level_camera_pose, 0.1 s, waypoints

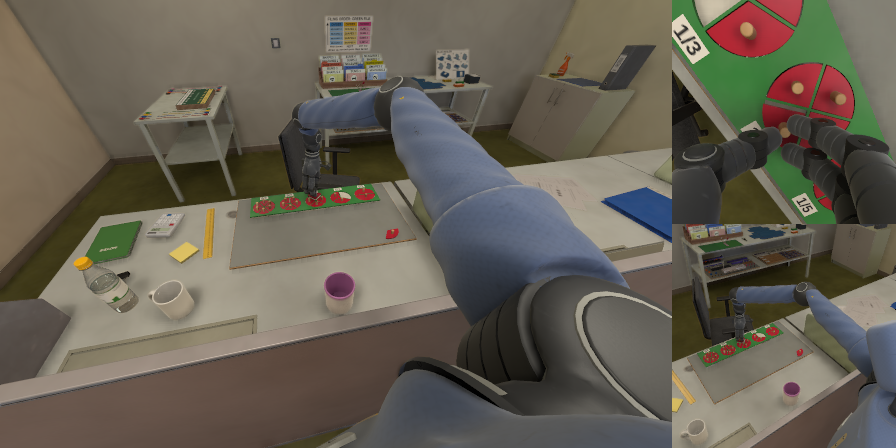R -108 661 963, -4 100 1, -37 -1 -93, 1, tips 0 -14 176, 15 12 178, -15 8 177. Base. Head -34 42. Camera 716, 0 67 74, 100 0 0
R473665491496600501463499407001t500500500i500500500m500500500 B500500500 E500500

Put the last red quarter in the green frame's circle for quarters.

R474666490495600501462499407000t500503499i500496498m500501501 E501500
